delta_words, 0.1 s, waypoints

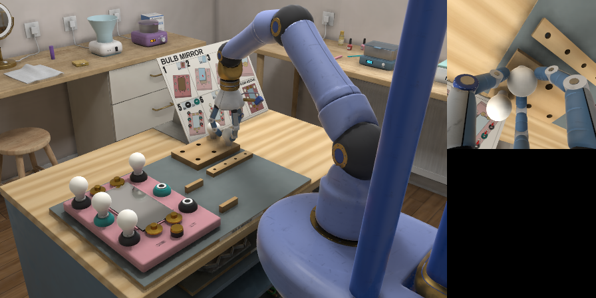R 24 623 1312, 0 100 0, -63 0 -78, 41, tips 0 -28 147, 25 15 147, -25 14 146. Base. Camera 696, 0 46 89, 100 -1 0

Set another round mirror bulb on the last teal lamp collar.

R up 6 close 6t500504498i495497498m503498499 B500500500
